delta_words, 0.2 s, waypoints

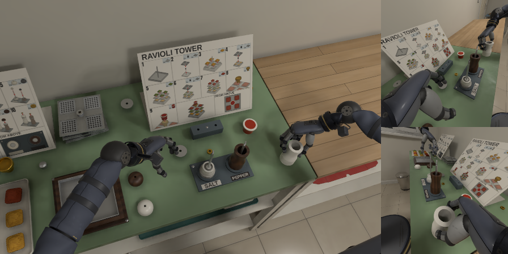R 426 938 488, -17 88 -44, -93 0 36, 37, tips 15 19 124, 23 70 125, 5 71 125, -10 40 60, -21 40 55. L -4 864 397, 43 89 -15, -33 0 -94, 65, tips 15 -6 125, 23 -86 126, 6 -86 125, -10 -40 66, -22 -39 59. Base. Camera 1015, 6 85 52, 100 -7 0

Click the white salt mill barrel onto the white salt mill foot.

R left 43 up 61 near 30 cw 1 close 15t504543483i498479493m500479491r500501497l500501497 L up 1 open 1t501500500i500500500m500500500r500499499l500499499
